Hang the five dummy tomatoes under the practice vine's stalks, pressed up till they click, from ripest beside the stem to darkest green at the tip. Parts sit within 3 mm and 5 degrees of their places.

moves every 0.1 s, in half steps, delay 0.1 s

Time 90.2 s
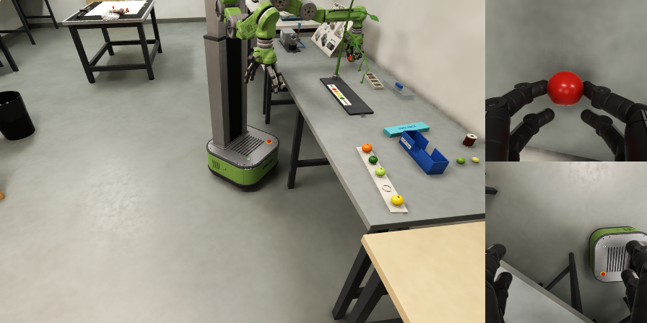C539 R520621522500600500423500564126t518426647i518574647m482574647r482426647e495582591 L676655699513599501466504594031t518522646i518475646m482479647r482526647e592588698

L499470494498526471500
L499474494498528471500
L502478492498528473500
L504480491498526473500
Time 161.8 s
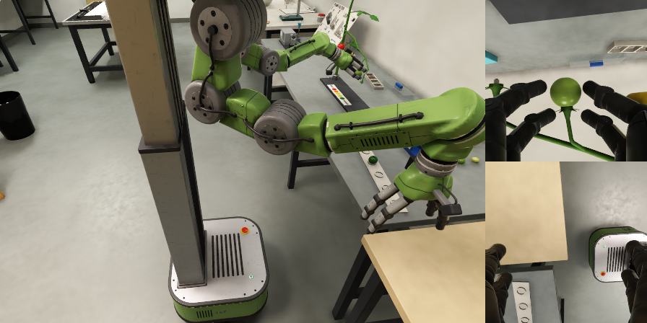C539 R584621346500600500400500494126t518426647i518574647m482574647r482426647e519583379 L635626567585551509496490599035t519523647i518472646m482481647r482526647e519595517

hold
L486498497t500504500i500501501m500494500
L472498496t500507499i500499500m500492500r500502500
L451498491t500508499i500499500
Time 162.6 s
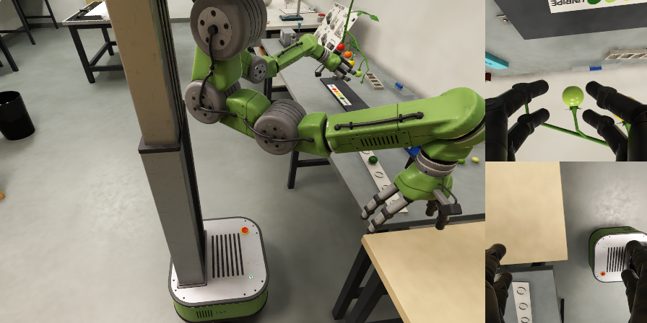C539 R584621346500600500400500494126t518426647i518574647m482574647r482426647e519582379 L620627562585552509495490599040t518528647i518473646m482473647r482528647e508600511

L453514406500504502500
L476518396498504502500
L489522391498504502500
L495522390498504502500
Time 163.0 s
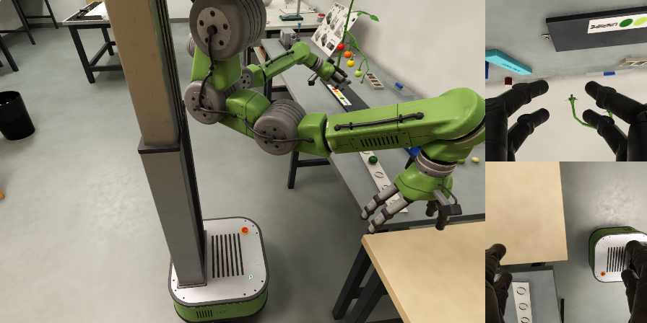C539 R584621346500600500400500494126t518426647i518574647m482574647r482426647e519582379 L611631543585553508497490599039t518528647i518473646m482473647r482528647e494604499

L495520390498506502500
L493520390498506502500
L493520390498506502500
L495520392496506501500
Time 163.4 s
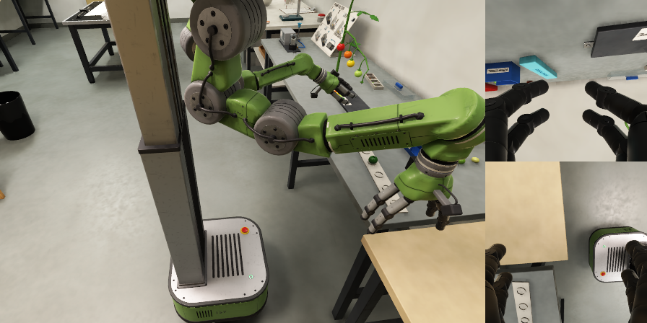C539 R585621346500600500400500494126t518426647i518574647m482574647r482426647e519583379 L610635520584554505500491600039t518528647i518473646m482473647r482528647e486605492

L496520395496506501500
L497520393497506503500
L495520390497506503500
L495520392498506502500
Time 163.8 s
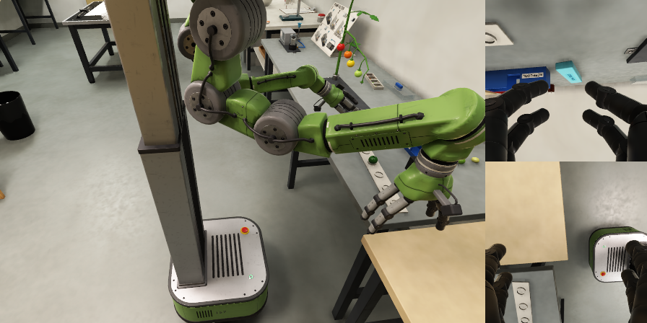C539 R585621346500600500400500494126t518426647i518574647m482574647r482426647e519583379 L610639497583556501504493600039t518528647i518473646m482473647r482528647e481605491

L495520392498506502500
L495518392498506502500
L495520392496504501500
L496518399496504501500
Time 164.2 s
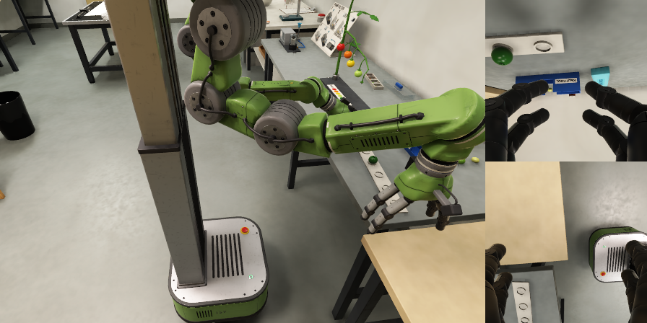C539 R585621346500600500400500494126t518426647i518574647m482574647r482426647e519583379 L609644474582557497507494600039t518528647i518473646m482473647r482528647e482606491

L496518407498504502500
L495514421
L495510438
L497506458
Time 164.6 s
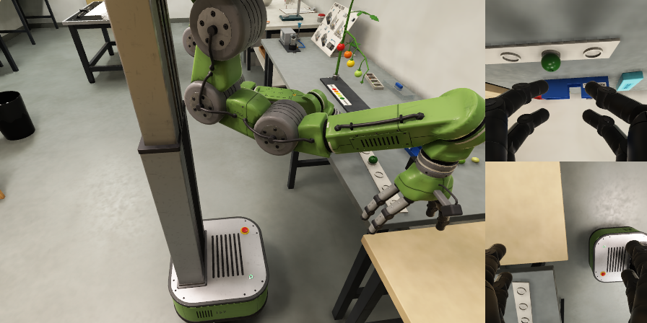C539 R585621346500600500400500494126t518426647i518574647m482574647r482426647e519583379 L609648456582557496508496600039t518528647i518473646m482473647r482528647e486607490

L497502477
L498502491
L498500498
hold
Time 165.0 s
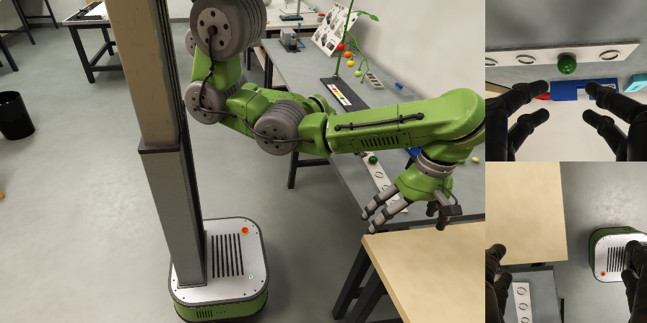C539 R585621346500600500400500494126t518426647i518574647m482574647r482426647e519583379 L609648451582557495509496600039t518528647i518473646m482473647r482528647e488607489

L498498502
hold
hold
hold
L497500503
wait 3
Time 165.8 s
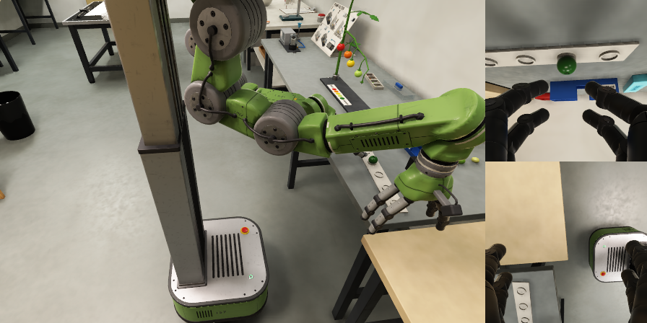C539 R585621346500600500400500494126t518426647i518574647m482574647r482426647e519583379 L609649451582557495509496600039t518528647i518473646m482473647r482528647e488607489

L506504501
L514512501
L529526500
L539538498
L541540499
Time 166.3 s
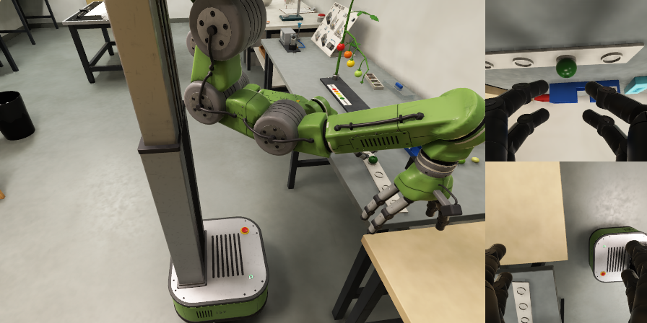C539 R584621346500600500400500494126t518426647i518574647m482574647r482426647e519583379 L612652451582557495509496600039t518528647i518473646m482473647r482528647e491607487

L535536499
L524526501
L514514501
L506506501
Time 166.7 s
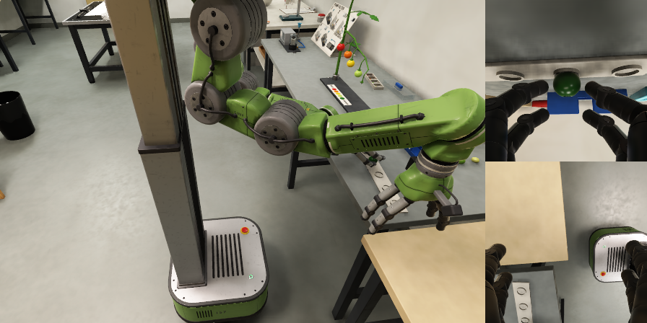C539 R585621346500600500400500494126t518426647i518574647m482574647r482426647e519583379 L620659451582557495509496600039t518528647i518473646m482473647r482528647e499608484

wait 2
L498498502
Lt500497500i500502500m500503500r500497500
L495498503t500492500i500508500m500508500r500492500
L495496503t500488500i500511500m500512500r500488500
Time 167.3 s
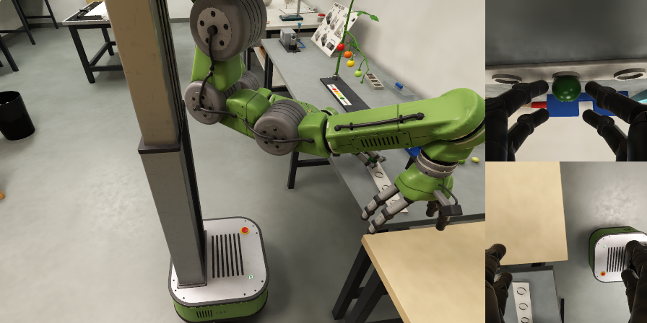C539 R585621346500600500400500494126t518426647i518574647m482574647r482426647e519583379 L621660451582557495509496600038t518527647i518473646m482473647r482528647e500608484

Lt500489500i500511500m500511500r500489500
L498498502t500493497i500511496m500510496r500490496
Lt500483492i500528487m500522489r500478489
Lt500474486i500540477m500531480r500469480
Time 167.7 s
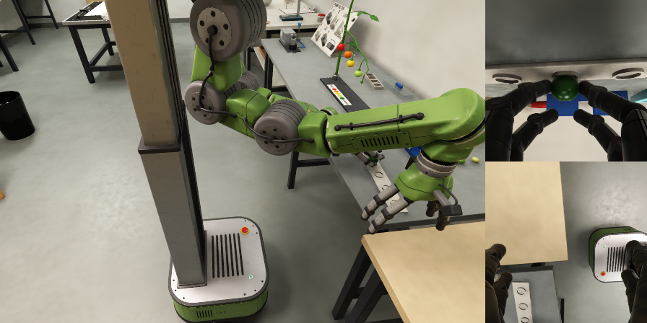C539 R585621346500600500400500494126t518426647i518574647m482574647r482426647e519583379 L620660451582557495509496600027t518520648i518477648m482485646r482515646e500608484

Lt500473486m500526484r500474484
Lt500472486i500539478
Lt500473486
Li500539477
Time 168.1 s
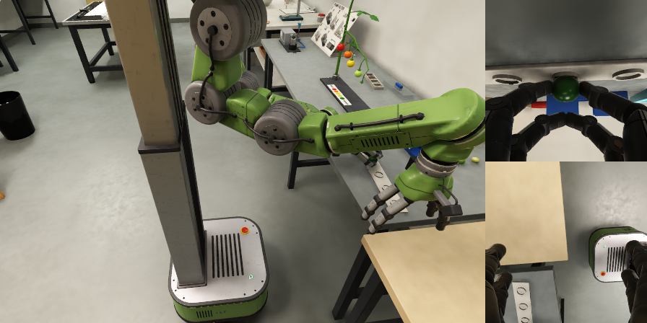C539 R585621346500600500400500494126t518426647i518574647m482574647r482426647e519583379 L620660451582557495509496600024t518519646i518479646m482495640r482505640e500608484

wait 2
Lm500485506r500515506
hold
Lm500485505r500516505
Lm500491503r500514503
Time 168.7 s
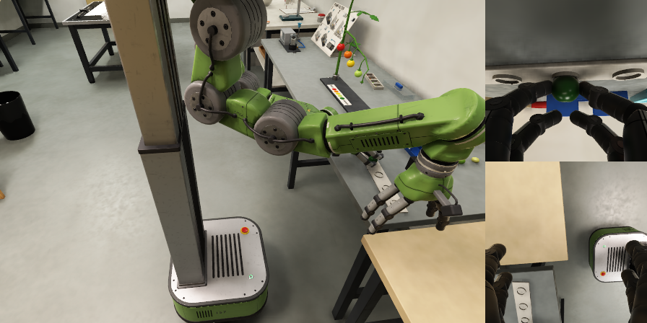C539 R585621346500600500400500494126t518426647i518574647m482574647r482426647e519583379 L620660451582557495509496600024t518519646i518479646m482485645r482516645e500608484

hold
hold
hold
hold
hold
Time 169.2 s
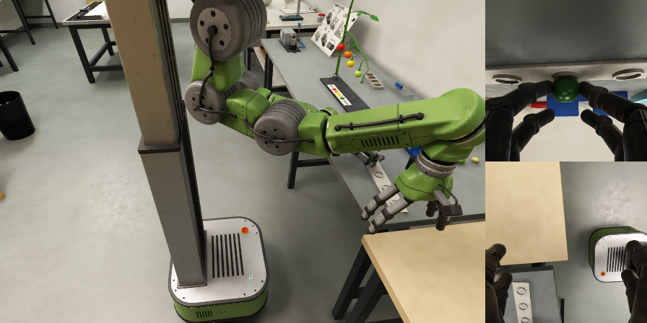C539 R585621346500600500400500494126t518426647i518574647m482574647r482426647e519583379 L620660451582557495509496600024t518519646i518479646m482479647r482526647e500608484

L498486502
L497472503
L498450510
L496434520
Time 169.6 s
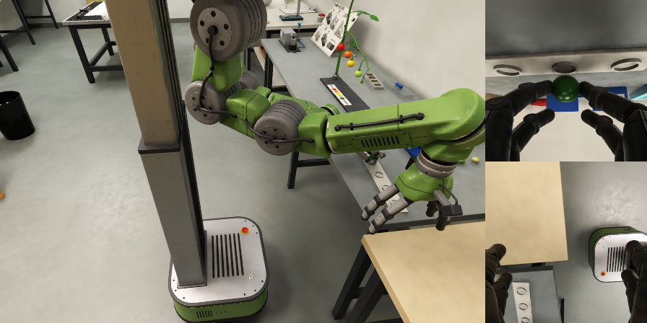C539 R585621346500600500400500494126t518426647i518574647m482574647r482426647e519583379 L620657451582557495509496600024t518519646i518479646m482479647r482526647e499607484

L494424546498498500500
L492432574500496500500
L491452596500494500500
L489472606500492500500
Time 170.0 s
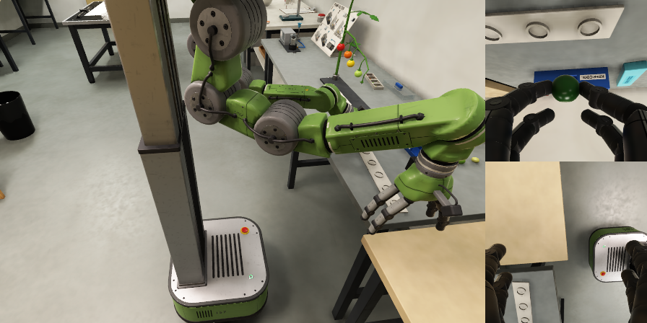C539 R584621346500600500400500494126t518426647i518574647m482574647r482426647e519582379 L619642462582557496507496600024t518519646i518479646m482479647r482526647e495605487

L488486612500492500500
L489490614500492500500
L489492614500490500500
L490492612500490500500
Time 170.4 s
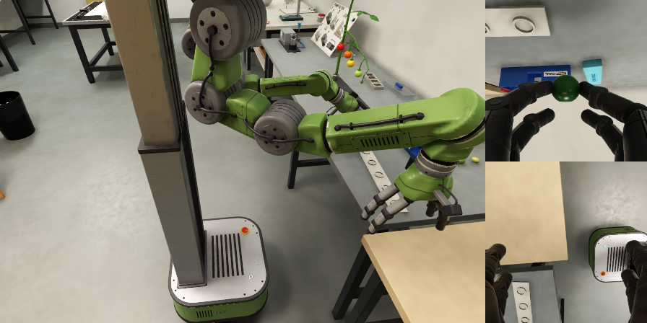C539 R585621346500600500400500494126t518426647i518574647m482574647r482426647e519582379 L617639486582558500502497600024t518519646i518479646m482479647r482526647e489604491

L488494612500490500500
L487492614500492498500
L487492614502492498500
L487492614502490500500
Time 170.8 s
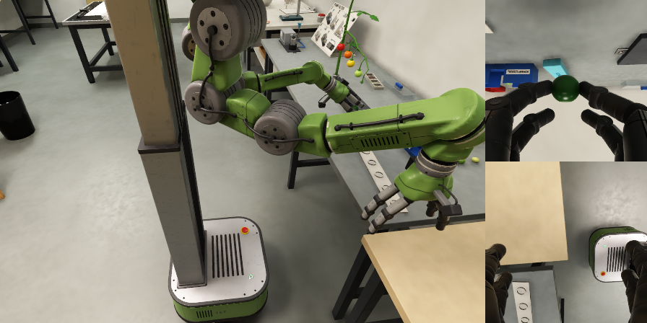C539 R585621346500600500400500494126t518426647i518574647m482574647r482426647e519583379 L615638509582557505496497600024t518519646i518479646m482479647r482526647e488604492

L490492612500490500500
L496492612500492500500
L513494609500494500500
L533492601500494500500
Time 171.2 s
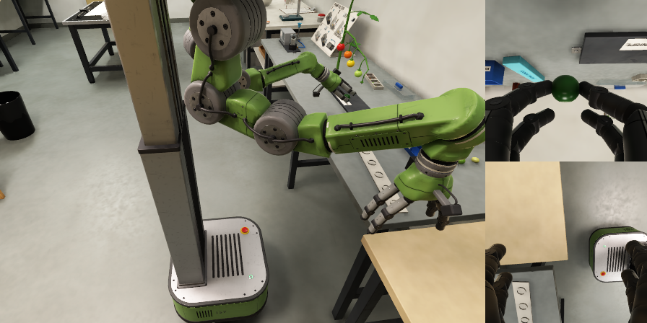C539 R584621346500600500400500494126t518426647i518574647m482574647r482426647e519583379 L614636533581557509491497600024t518519646i518479646m482479647r482526647e491604495

L556492582
L571492559
L572492534
L562492516
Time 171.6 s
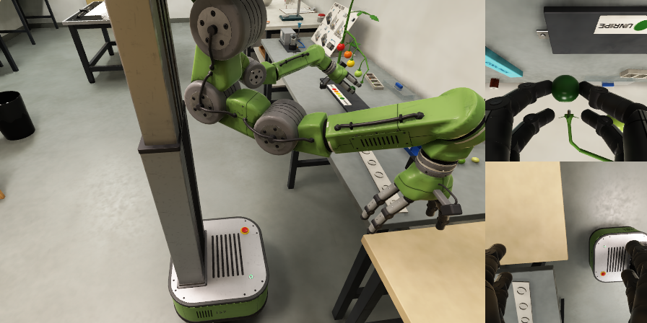C539 R585621346500600500400500494126t518426647i518574647m482574647r482426647e519583379 L626635549581557510489497599024t518519646i518479646m482479647r482526647e506602504

L542494503
L525496499
L511498498
hold
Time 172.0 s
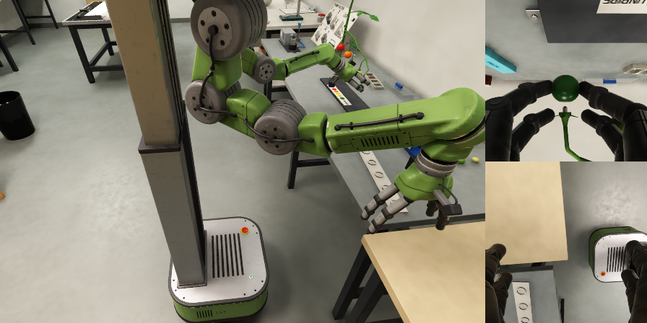C539 R585621346500600500400500494126t518426647i518574647m482574647r482426647e519583379 L635635550581557511489497599024t518519646i518479646m482479647r482526647e515599508

hold
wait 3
L498498498
hold
hold
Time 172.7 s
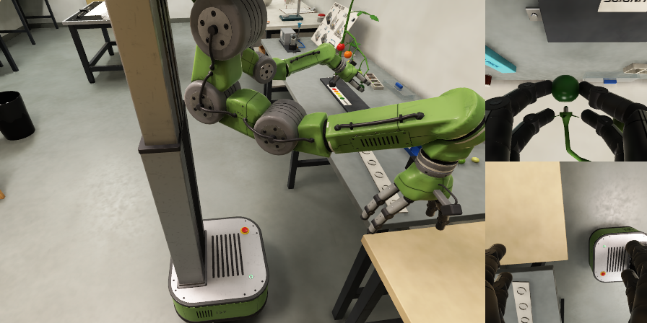C539 R585621346500600500400500494126t518426647i518574647m482574647r482426647e519583379 L635635550581557511489497599024t518519646i518479646m482479647r482526647e515599508

hold
L496498501
L494496501
L494492501
L496490501
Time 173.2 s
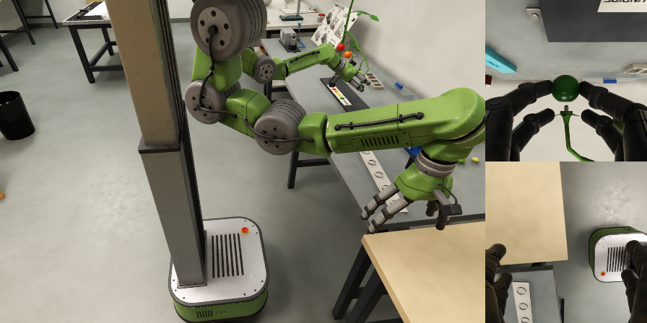C539 R585621346500600500400500494126t518426647i518574647m482574647r482426647e519583379 L635634550581557511489497599024t518519646i518479646m482479647r482526647e515599508

L498490500
L500490500
hold
hold
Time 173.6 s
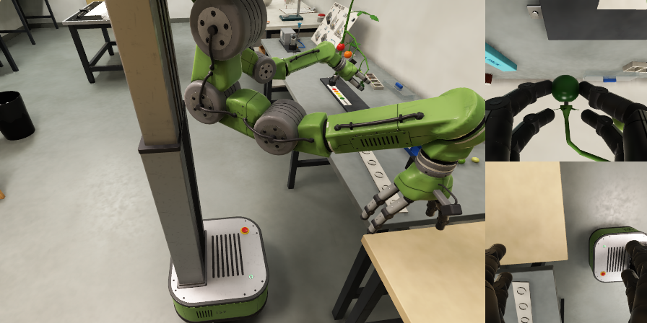C539 R585621346500600500400500494126t518426647i518574647m482574647r482426647e519583379 L635633550581557511489497599024t518519646i518479646m482479647r482526647e515598508

hold
L498496500
L498490500
L498484500
L498480500
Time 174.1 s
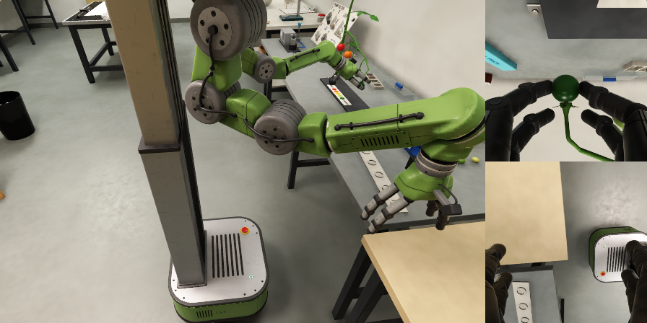C539 R585621346500600500400500494126t518426647i518574647m482574647r482426647e519583379 L635632550581558511489497599024t518519646i518479646m482479647r482526647e515598508

L498478500
L498476500
L496474499
L496476499
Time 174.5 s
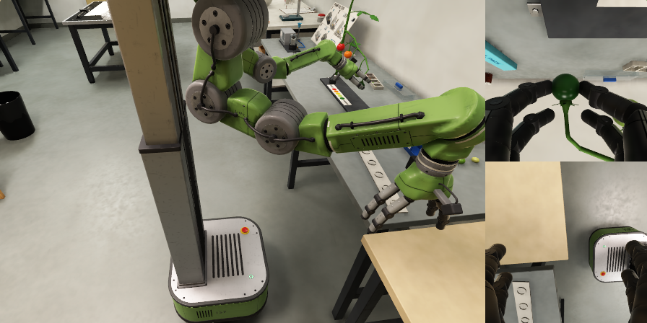C539 R585621347500600500400500494126t518426647i518574647m482574647r482426647e519583379 L635632550581558511489497599024t519519646i518479646m482479647r482526647e515598508

hold
L496478499
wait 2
L497510497
L496524499
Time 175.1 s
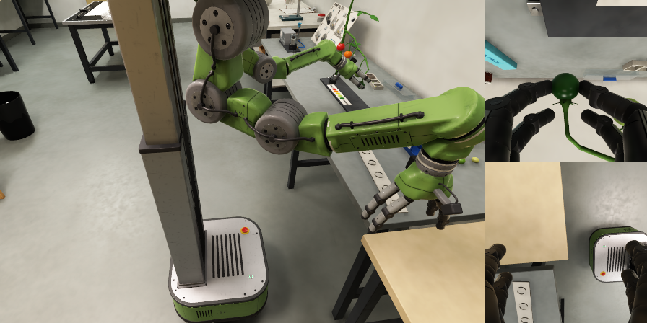C539 R585621347500600500400500494126t518426647i518574647m482574647r482426647e519582380 L635632550581558511489497599024t519519646i518479646m482479647r482526647e514598508

L494526499
hold
hold
hold
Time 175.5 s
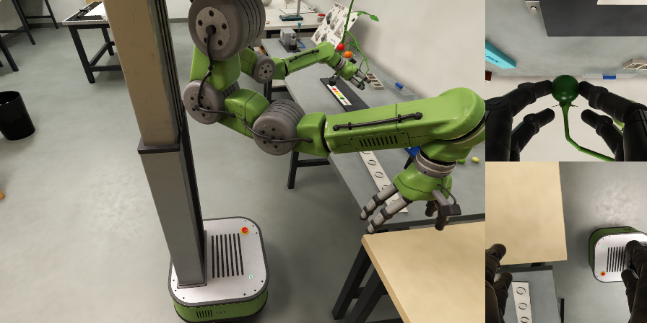C539 R584621346500600500400500494126t518426647i518574647m482574647r482426647e519582379 L635632550582556511489497599024t518519645i518479646m482479647r482526647e515598508

Lt500494497i500519492
Lt500511500i500490500
Lt500515500
Lt500517500i500488501
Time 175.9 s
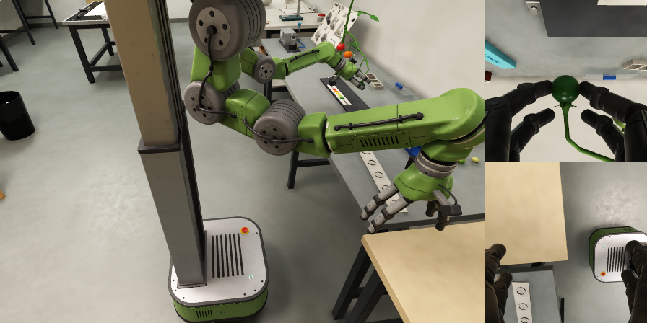C539 R584621346500600500400500494126t518426647i518574647m482574647r482426647e519583379 L635632550582556511489497599027t518521645i518478645m482479647r482526647e515598508

Lt500504501i500493501
Lt500495501i500501501
Lt500492501i500505501
Lt500494501
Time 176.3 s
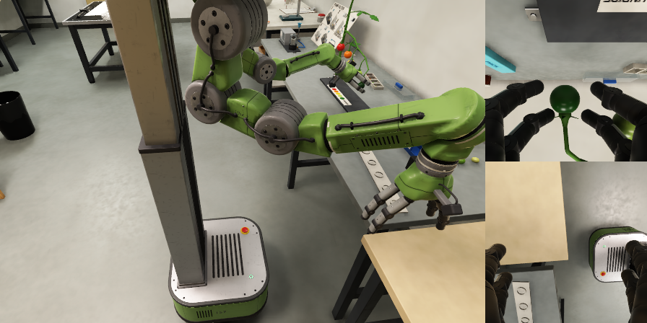C539 R585621347500600500400500494126t518426647i518574647m482574647r482426647e519583379 L635635550581557511489497599048t518532646i518468646m482479647r482526647e515599508

Li500504500
hold
hold
hold
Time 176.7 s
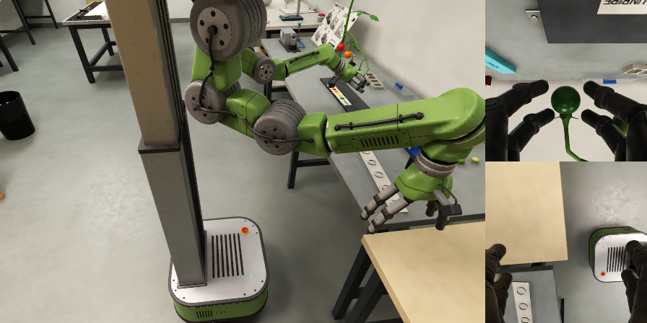C539 R585621346500600500400500494126t518426647i518574647m482574647r482426647e519583379 L634635550581557511489497599037t518526647i518473647m482479647r482526647e515599508

L486498497t500502500i500499500m500493500r500502500
L470498496t500508500i500493500m500487500r500507500
L446498492r500508500
L426496490i500494500r500506500
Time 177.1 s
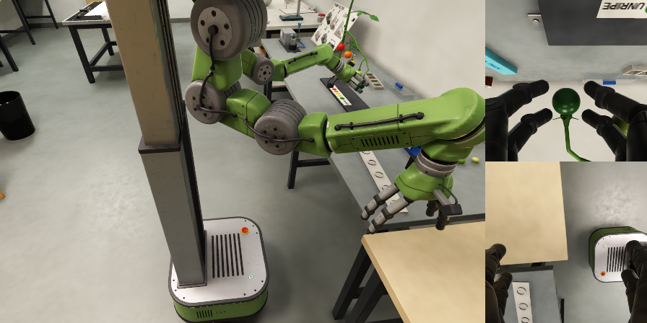C539 R585621346500600500400500494126t518426647i518574647m482574647r482426647e519583379 L632635550581557511489497599040t518528647i518472646m482474647r482528647e512600507

L410492491
L404490489
L414490489
L430492493
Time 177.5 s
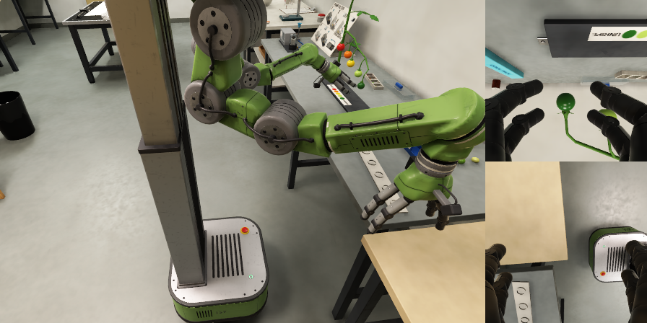C539 R584621346500600500400500494126t518426647i518574647m482574647r482426647e519582379 L615634547581557511489497599051t518534647i518467646m482466647r482534647e498603500

L452494496
L472496498
L488498499
hold
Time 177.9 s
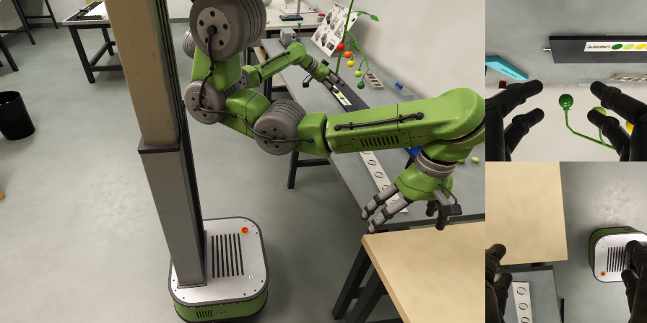C539 R584621346500600500400500494126t518426647i518574647m482574647r482426647e519583379 L604633546581557511489497599051t518534647i518467646m482466647r482534647e490604496

hold
hold
hold
hold
